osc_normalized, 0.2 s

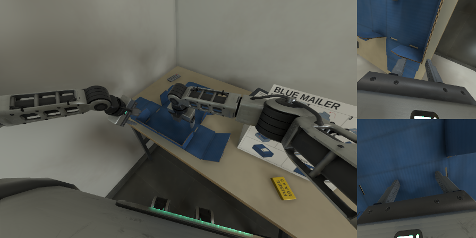R 473 66 816, 20 -7 -98, -34 -94 0, 93. L 416 277 860, 41 -15 -90, -84 31 -44, 48. Base. Head 12 52. Camera 112 15 1293, 61 13 -78, 20 -98 0

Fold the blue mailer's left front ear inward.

[0.000, 0.000, 0.000, 0.000, 0.000, 0.000, -0.69, -0.047, -0.126, -0.003, 0.003, -0.001, 0.002, 0.25, 0.000, 0.000, 0.000, 0.000, 0.000]
